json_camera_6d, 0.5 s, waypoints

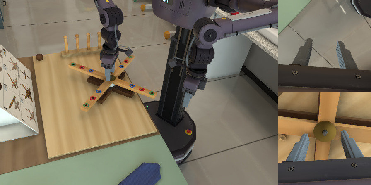R -135 -87 1232, -9 74 66, -22 64 -74, 58. L 184 27 1001, -9 74 66, 42 -58 70, 44. Base. Camera 1674, 9 -75 -66
{"right": {"position": [-0.135, -0.087, 1.232], "rotation": [0.973, 0.207, -0.106, -0.216, 0.636, -0.741], "gripper": 0.058}, "left": {"position": [0.184, 0.027, 1.001], "rotation": [-0.904, -0.341, 0.257, 0.417, -0.577, 0.702], "gripper": 0.044}, "base": [0.000, 0.000, 0.000]}

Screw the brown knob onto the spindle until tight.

{"right": {"position": [-0.226, -0.133, 1.253], "rotation": [0.986, -0.038, 0.165, 0.148, 0.668, -0.729], "gripper": 0.058}, "left": {"position": [0.184, 0.026, 1.000], "rotation": [-0.908, -0.327, 0.261, 0.411, -0.579, 0.704], "gripper": 0.044}, "base": [0.000, 0.000, 0.000]}
